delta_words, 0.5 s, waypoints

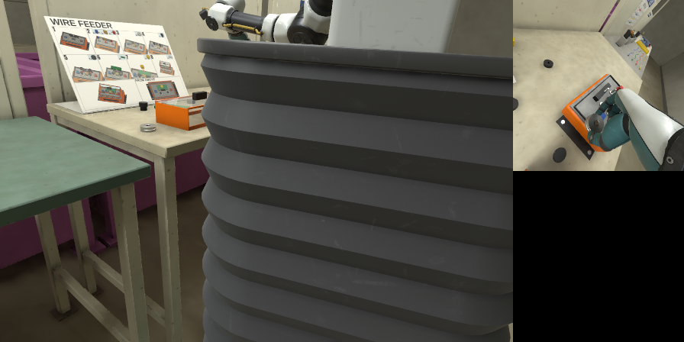R -61 106 1171, 0 100 0, 35 0 94, 21, tips 15 22 124, 16 69 126, 7 45 62, -10 42 56, -22 42 51. Base. Camera 1089, 2 38 92, 100 -6 0

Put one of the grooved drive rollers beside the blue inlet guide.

R right 82 up 18 away 53 cw 16 tipright 1 close 15t502521495i502480495m500500500r500500500l500500500 B500500500
